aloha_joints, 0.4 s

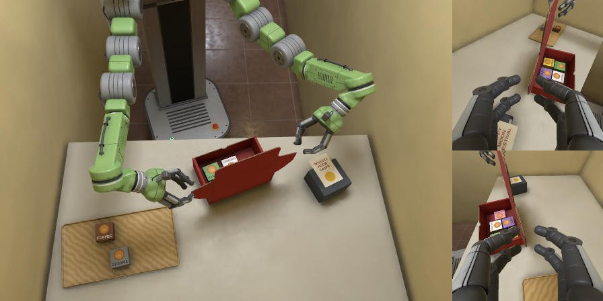R joints 16 70 18 17 97 -125 55, 738 -179 229, 19 76 -62, 97 -24 0, 23, tips 18 -20 147, 18 19 147, -18 19 147, -18 -19 146. L joints 21 52 29 37 105 -135 74, 709 221 232, 29 -73 -62, -93 -37 1, 24, tips 18 20 147, 18 -20 147, -18 -20 147, -18 20 147. Torso joints 581. Base. Camera 1113 -237 1288, -40 18 -90, 33 94 5
[0.359, 0.912, 0.511, 0.639, 1.837, -2.350, 1.289, 0.19, 0.018, 0.020, 0.147, 0.018, -0.020, 0.147, -0.018, -0.020, 0.147, -0.018, 0.020, 0.147, 0.279, 1.224, 0.311, 0.295, 1.697, -2.186, 0.953, 0.18, 0.018, -0.020, 0.147, 0.018, 0.019, 0.147, -0.018, 0.019, 0.147, -0.018, -0.019, 0.146, 0.581, 0.000, 0.000, 0.000]

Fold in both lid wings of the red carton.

[0.352, 0.910, 0.500, 0.647, 1.815, -2.330, 1.273, 0.19, 0.018, 0.020, 0.147, 0.018, -0.020, 0.147, -0.018, -0.020, 0.147, -0.018, 0.020, 0.147, 0.279, 1.227, 0.308, 0.294, 1.697, -2.186, 0.951, 0.19, 0.018, -0.020, 0.147, 0.018, 0.020, 0.147, -0.018, 0.020, 0.147, -0.018, -0.020, 0.147, 0.581, 0.000, 0.000, 0.000]
